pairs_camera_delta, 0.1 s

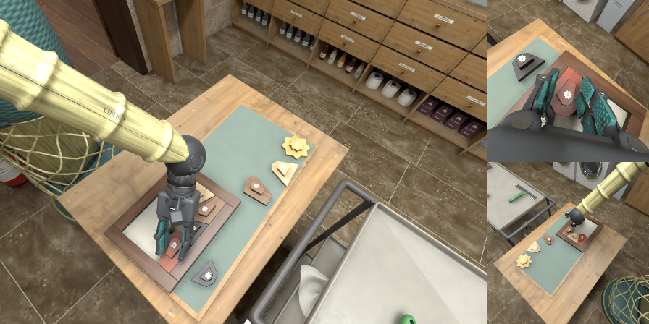R -167 200 585, -20 92 33, -97 -23 5, 41. Camera 676, 7 -52 -85

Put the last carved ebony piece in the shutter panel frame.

position x=+3 y=-5 z=-11 rotation rx=+0.2 ry=-1.5 rz=-2.4
